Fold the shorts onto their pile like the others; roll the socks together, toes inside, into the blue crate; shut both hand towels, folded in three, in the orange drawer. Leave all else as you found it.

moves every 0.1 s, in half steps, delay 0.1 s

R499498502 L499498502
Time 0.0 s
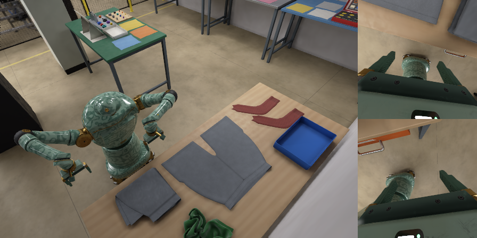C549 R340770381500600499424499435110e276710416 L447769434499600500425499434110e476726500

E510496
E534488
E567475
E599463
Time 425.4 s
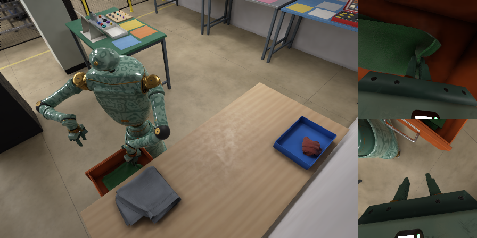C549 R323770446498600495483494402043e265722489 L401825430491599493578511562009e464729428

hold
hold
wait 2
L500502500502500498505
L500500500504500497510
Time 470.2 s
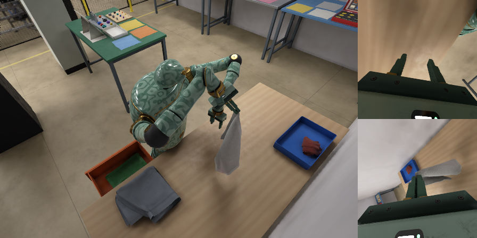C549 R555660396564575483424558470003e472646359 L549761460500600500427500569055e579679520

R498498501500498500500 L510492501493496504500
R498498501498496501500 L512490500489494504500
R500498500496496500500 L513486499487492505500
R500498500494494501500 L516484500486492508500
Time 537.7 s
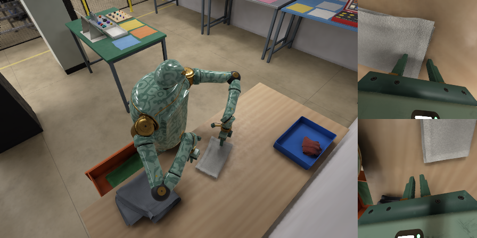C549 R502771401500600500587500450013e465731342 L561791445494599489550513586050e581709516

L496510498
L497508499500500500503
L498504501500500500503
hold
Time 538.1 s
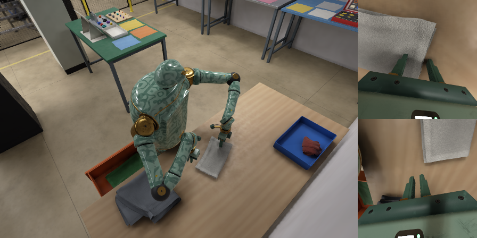C549 R502771401500600500587500450013e465731342 L560793444494599489550513586053e581710515

hold
L498504501
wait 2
L497504499502500499494
L496504498502500499489
L496504498
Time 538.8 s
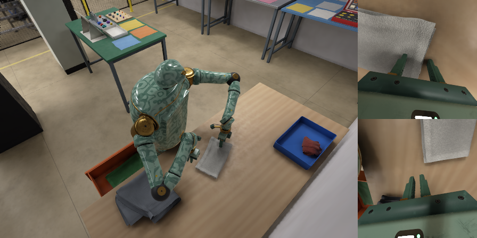C549 R502771401500600500587500450013e465731342 L560793444494599488550513586048e581710515

L497504499501500502494
L496506498
L497506499502500499495
L496506498
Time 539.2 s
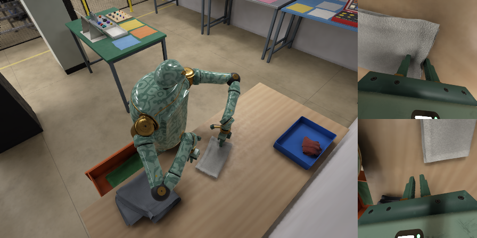C549 R502771401500600500587500450013e465731342 L560793443493599488550514586035e581710514

L497506499502500499494
L496506498
L497508499503500501495
L496508498
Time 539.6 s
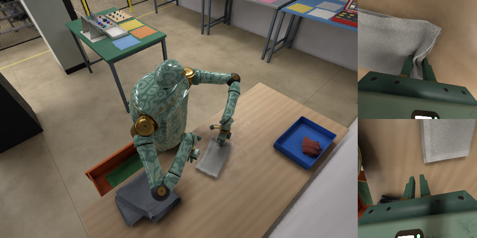C549 R502771401500600500587500450013e465731342 L559793443494599488550514586025e581710513

L497508499502500499494
L496508498
L497510499502500499493
L496510498
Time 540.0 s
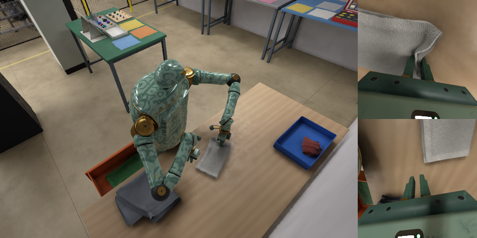C549 R502771401500600500587500450013e465731342 L559793442494599488550513586017e581711512

L497512499503500501493
L496512498
L496514498500500500494
L496514498500500500494
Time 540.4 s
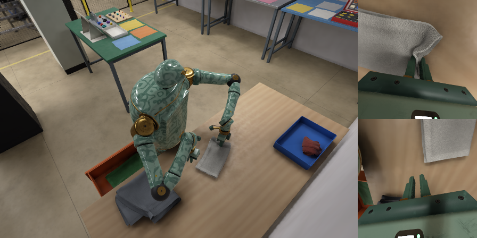C549 R502771401500600500587500450013e465731342 L558793441494599489550513586012e581710511

L496514498501500502494
hold
hold
hold
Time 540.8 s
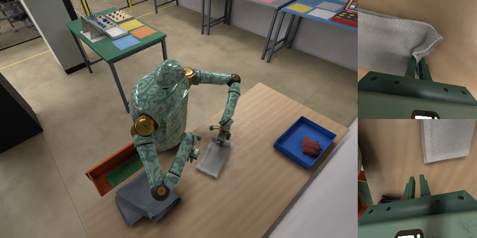C549 R502771402500600500587500450013e465731342 L558793441494599489550513586011e581710511

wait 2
L497508499498500501500
L497500499495500503500
L498488501491500505500
L499476503491500508500
L500462500488500507500
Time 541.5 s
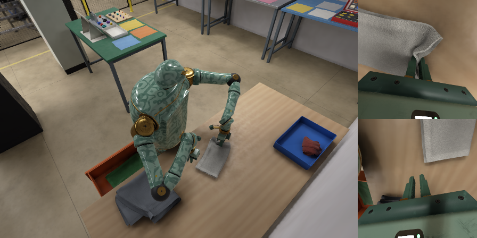C549 R502771401500600500587500450013e465731342 L558791441492599485549517585009e581710513

L499452498486500508500
L497450499486500508500
L496452498484500509500
L497452495484500509500
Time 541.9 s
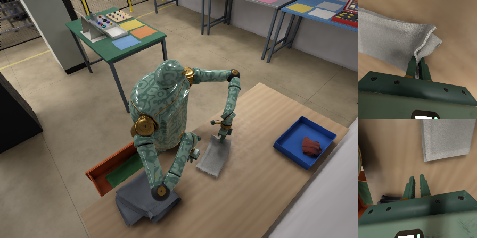C549 R502771401500600500587500450013e465731342 L558782441487596476548527583009e581707521

L497450495486500508500
L496454493489500509500
L494462494489500509500
L497472495490500506500
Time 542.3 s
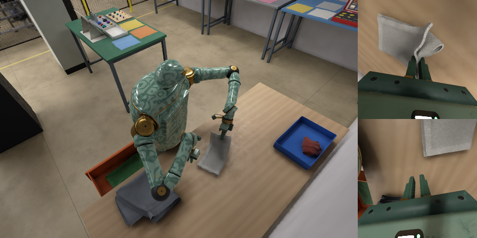C549 R502771401500600500587500450013e465731342 L557772439481593467546538580009e581704527

L498480497493500504500
hold
hold
hold
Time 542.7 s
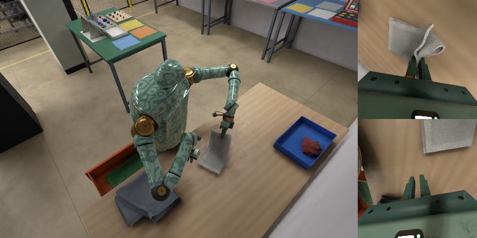C549 R502771401500600500587500450013e465731342 L557767439478590463545543578009e580704529

hold
hold
L497490499498500501500
L496482498
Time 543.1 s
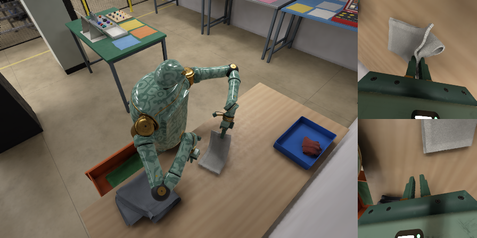C549 R502771401500600500587500450013e465731342 L557767439478590463545543578009e580704529

L495472496498498501500e501480497
L495464491498498504500
L494454490498498504500
L494450490498498504500
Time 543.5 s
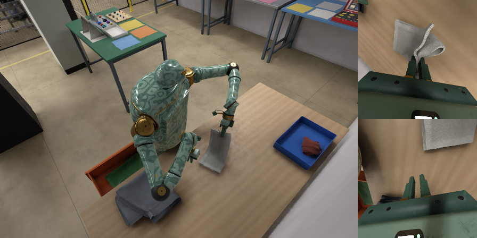C549 R502771401500600500587500450013e465731342 L556762438478590462544544578009e580700529

L495448491498496504500
L498446492
L499446494498496504500
L499446494
